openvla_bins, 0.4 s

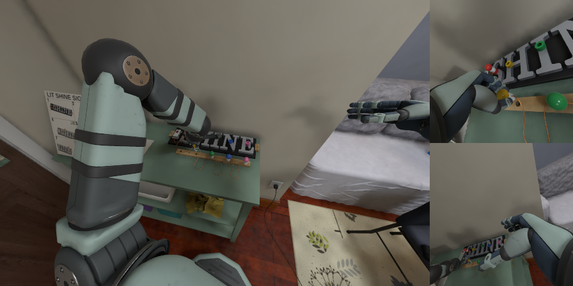R 304 -64 299, -85 -9 51, 50 -42 76, 81, tips 13 -10 103, 18 89 104, 3 90 105, -11 90 102. L -90 15 675, 0 69 72, 40 66 -63, 11, tips 13 -27 104, 20 -51 105, 5 -51 105, -8 -34 51. Base. Camera 558, 0 -69 -72

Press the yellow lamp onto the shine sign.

128 128 128 128 128 128 255 128 128 128 128 128 128 128 128 128 128 128 128 134 81 153 128 128 128 0 128 128 128 128 128 128 128 128 128 128 128 127 128 128 128
